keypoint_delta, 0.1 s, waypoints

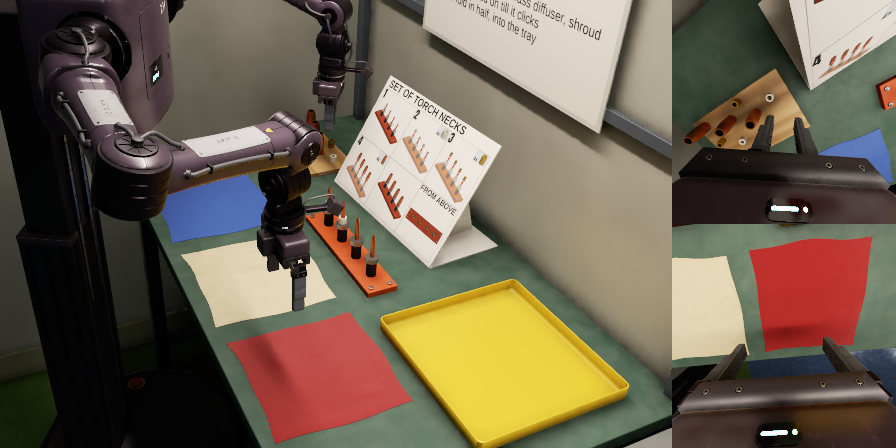R -61 809 1054, 0 100 0, 41 0 -91, 110. L 13 834 1758, -1 100 -1, -19 -1 -98, 28. Base. Camera 970, 2 54 84, 100 -3 0

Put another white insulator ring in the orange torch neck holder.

R500500499 L513552532500501500500500500 B501500500
